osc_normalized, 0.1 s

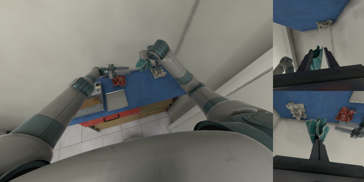R 666 -196 1148, 70 1 -71, 0 100 1, 2. L 732 -68 977, 1 -99 -15, 100 1 0, 45. Base. Head -12 58. Camera 124 -16 1610, 51 -11 -85, -21 -98 0

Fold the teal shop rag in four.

[-0.001, 0.005, 0.003, 0.000, 0.000, 0.000, 0.93, 0.000, 0.000, 0.000, 0.000, 0.000, 0.000, 0.30, 0.000, 0.000, 0.000, 0.000, 0.000]
